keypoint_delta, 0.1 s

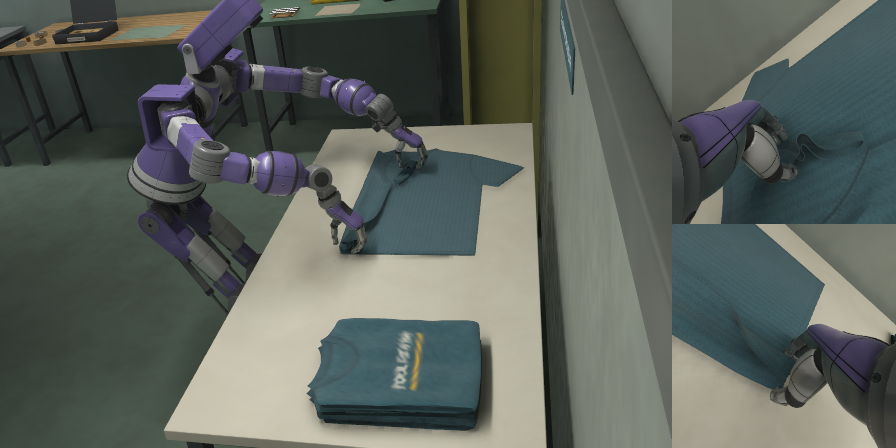R -104 1029 1687, -25 97 5, 94 26 -21, 41, tips 15 19 124, 21 75 125, 4 75 125, -13 75 122. L 121 1025 2140, -8 100 2, -97 -8 21, 41, tips 15 -19 124, 21 -75 126, 4 -74 125, -12 -75 122. Base. Camera 1858, -6 50 87, 99 13 0

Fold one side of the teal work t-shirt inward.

R500500500504501499496499501t500500500i500500500m500500500r501499501 L501500500504500500495500502t500500500i500500500m500500500r500500500
